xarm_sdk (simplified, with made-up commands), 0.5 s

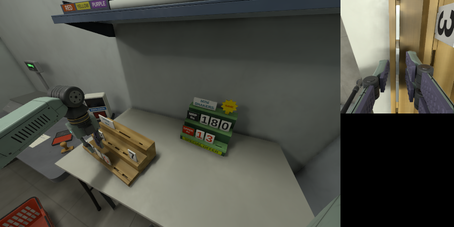R 686 120 946, 0 0 -100, 54 -84 0, 24. Base. Camera 236 -38 1353, 75 -36 -56, -43 -90 0
arm.set_servo_cartesian([686.2, 119.9, 946.2, -180.0, 0.3, 32.6])
arm.set_gripper_position(170)
base.move(0.0, 0.0, 0.0)

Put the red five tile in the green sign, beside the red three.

arm.set_servo_cartesian([687.3, 119.3, 926.2, -179.9, 0.2, 32.6])
base.move(0.0, 0.1, 0.0)
